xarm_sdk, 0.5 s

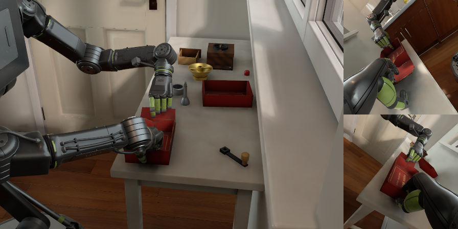R 499 -46 22, 1 20 -98, -2 98 20, 0, tips 15 41 122, 16 57 124, 7 45 62, -10 43 56, -22 42 51. L 481 198 11, 1 -24 -97, -5 97 -24, 28, tips 16 -18 107, 16 -76 107, 6 -44 74, -10 -40 66, -21 -39 60. Base. Camera 720 -895 663, -14 85 -50, 99 17 0
right.set_servo_cartesian([499.4, -46.5, 21.6, 168.4, 0.8, -178.9])
right.set_gripper_position(0)
right.move_thumb(15.3, 41.2, 122.4)
right.move_index(16.1, 57.0, 124.1)
right.move_middle(6.7, 45.2, 62.5)
right.move_ring(-10.1, 43.1, 55.8)
right.move_little(-21.9, 41.8, 51.3)
left.set_servo_cartesian([480.8, 197.5, 10.7, -166.2, -0.1, -177.3])
left.set_gripper_position(244)
left.move_thumb(15.9, -17.5, 106.7)
left.move_index(16.1, -76.5, 107.2)
left.move_middle(6.3, -43.6, 74.1)
left.move_ring(-9.8, -40.3, 65.9)
left.move_little(-21.5, -39.2, 59.7)
base.move(0.0, 0.0, 0.0)

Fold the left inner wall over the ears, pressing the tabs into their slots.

right.set_servo_cartesian([498.4, -47.8, 10.4, 168.8, 0.4, -178.9])
right.move_thumb(17.1, 54.1, 117.0)
right.move_index(18.7, 43.1, 118.3)
right.move_middle(6.7, 44.9, 62.8)
right.move_ring(-10.2, 43.4, 55.6)
right.move_little(-21.4, 41.3, 51.6)
left.set_servo_cartesian([484.6, 167.0, 20.9, -170.5, -0.1, -176.9])
left.set_gripper_position(248)
left.move_thumb(15.7, -17.0, 106.4)
left.move_index(16.1, -76.6, 107.2)
left.move_middle(6.3, -43.7, 73.5)
left.move_ring(-10.0, -40.3, 66.3)
left.move_little(-21.1, -39.3, 59.3)
